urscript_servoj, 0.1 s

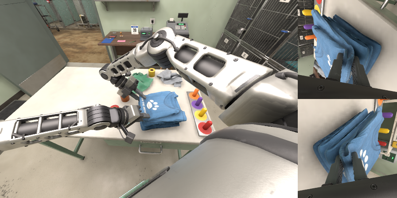R joints 92 3 -131 55 115 -107 -109, 437 -175 927, -51 -54 -67, -23 -66 72, 20. L joints 75 19 -104 111 56 -31 93, 325 -135 926, 4 -74 -67, 24 66 -72, 20. Torso joints 456. Base. Head -29 49. Camera 109 -37 1327, 58 -32 -75, -48 -88 0
servoj([1.6008, 0.0492, -2.2841, 0.9532, 2.0141, -1.8715, -1.9086]) # right
rq_move(209) # right
servoj([1.3166, 0.3283, -1.8196, 1.9379, 0.9763, -0.5386, 1.6155]) # left
rq_move(209) # left
set_torso([0.456])
set_base([0.000, 0.000, 0.0000])
set_head([-0.4981, 0.8503])

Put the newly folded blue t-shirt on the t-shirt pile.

servoj([1.5945, 0.0357, -2.2803, 0.9336, 2.0143, -1.8790, -1.9113]) # right
servoj([1.3207, 0.3418, -1.8230, 1.9451, 0.9835, -0.5339, 1.6069]) # left
set_head([-0.4956, 0.8503])
